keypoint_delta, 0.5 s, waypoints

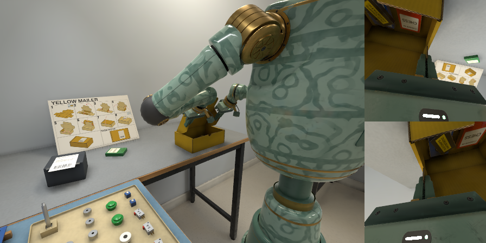R 201 233 965, -38 77 51, -80 1 -60, 2. L 23 233 835, -37 77 52, -81 1 -59, 3. Base. Camera 374, 0 25 97, 100 1 0

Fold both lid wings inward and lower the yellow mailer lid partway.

R520552469479453538472453534 L522552471472455532478454538 B500500500
